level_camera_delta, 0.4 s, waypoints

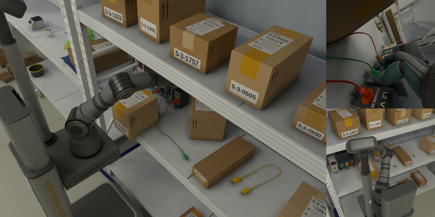R 17 943 1193, 20 95 23, -65 -4 76, 24, tips 12 22 104, 20 59 106, 6 58 106. Base. Camera 1029, 0 66 75, 100 0 0

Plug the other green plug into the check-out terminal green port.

R525464389513534517508t500495500i500503500m500503500 B500500500
